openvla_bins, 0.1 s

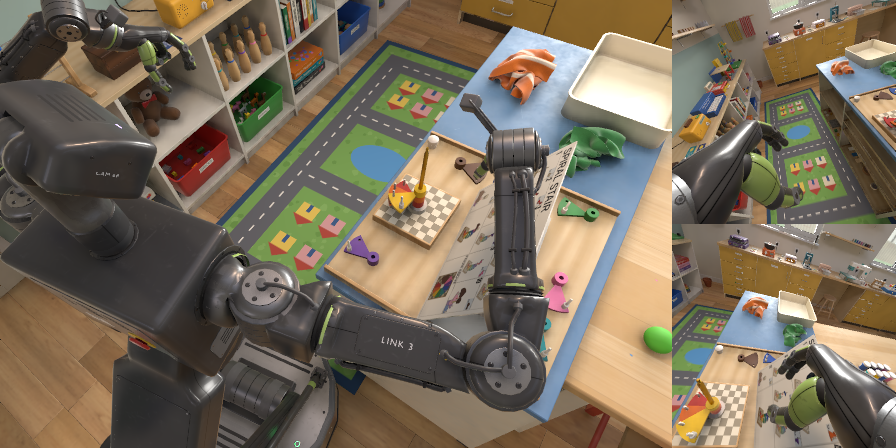R 299 -113 814, -14 28 95, 81 -52 28, 46, tips 15 16 124, 23 77 126, 6 77 125, -10 41 66, -21 39 60. L -338 -318 904, 37 61 70, -41 78 -47, 63, tips 15 -8 125, 24 -86 126, 6 -86 125, -10 -40 66, -21 -39 59. Base. Camera 1713, -6 -54 -84

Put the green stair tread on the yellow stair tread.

127 127 128 128 128 128 122 128 128 128 128 128 128 128 128 128 128 128 128 128 128 128 127 128 129 128 128 128 167 128 128 128 128 128 128 128 128 128 128 128 128 128 128 128 125 122 130
